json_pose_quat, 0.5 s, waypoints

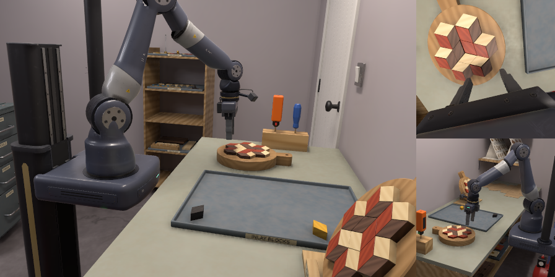R 386 272 113, 5 1 -100, 3 -100 -1, 65. Base. Camera 513 -855 404, -17 95 -27, 98 19 4
{"arm": {"position": [0.386, 0.272, 0.113], "rotation": [0.005, -1.000, -0.014, -0.027], "gripper": 0.065}, "base": [0.000, 0.000, 0.000]}

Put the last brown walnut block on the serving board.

{"arm": {"position": [0.369, 0.299, 0.196], "rotation": [0.003, -1.000, -0.014, -0.005], "gripper": 0.110}}
